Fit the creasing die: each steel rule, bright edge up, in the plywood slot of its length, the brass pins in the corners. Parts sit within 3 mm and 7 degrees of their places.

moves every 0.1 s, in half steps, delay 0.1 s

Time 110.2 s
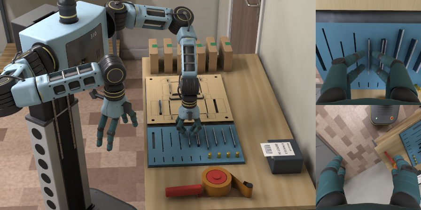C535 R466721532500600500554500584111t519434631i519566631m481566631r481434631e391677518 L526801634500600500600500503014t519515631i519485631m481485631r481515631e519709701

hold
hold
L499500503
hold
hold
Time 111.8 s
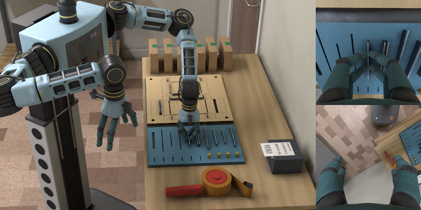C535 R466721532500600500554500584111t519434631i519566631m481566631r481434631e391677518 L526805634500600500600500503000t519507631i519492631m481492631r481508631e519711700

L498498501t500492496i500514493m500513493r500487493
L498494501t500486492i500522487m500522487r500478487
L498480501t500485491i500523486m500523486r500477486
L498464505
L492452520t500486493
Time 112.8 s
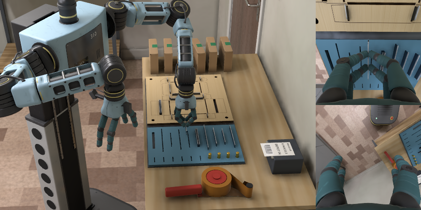C535 R466721532500600500554500584111t519434631i519566631m481566631r481434631e391677518 L523795647500600500600500503000t519506630i519494630m481494630r481506630e516705712

L452498638
L450500639
L452500638
L452502633
L457506617
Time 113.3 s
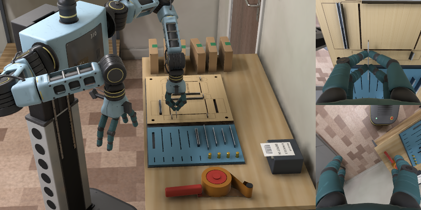C535 R466721532500600500554500584111t519434631i519566631m481566631r481434631e391677518 L513795674500600499600500503000t519506630i519494630m481494630r481506630e499701736

L464512595e419478549
L478518561502500499500e452492525
L488522533
L495522512
L497518504
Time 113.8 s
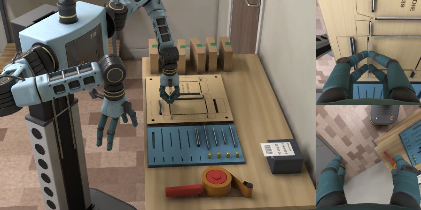C535 R466720532500600500554500584111t519434631i519566631m481566631r481434631e391678518 L508798690500600500600500503000t519506630i519494630m481494630r481506630e485697746

L498512501
hold
hold
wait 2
L497502499
L497506499
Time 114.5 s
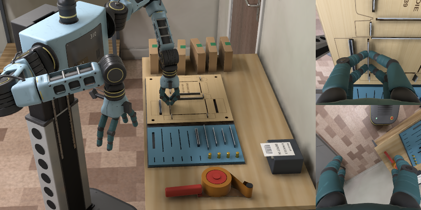C535 R466721532500600500554500584111t519434631i519566631m481566631r481434631e391677518 L508800690500600500600500503000t519506630i519494630m481494630r481506630e486697745

L498510501
L498510501
L498512501
L498512501
L498514501
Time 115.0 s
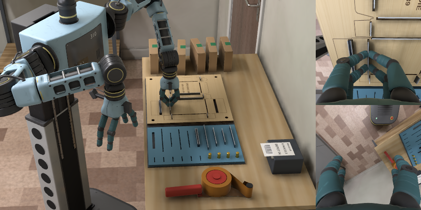C535 R466721532500600500554500584111t519434631i519566631m481566631r481434631e391677519 L508802690500600500600500503000t519506630i519494630m481494630r481506630e487698745

L498512501
hold
L497504499
hold
hold
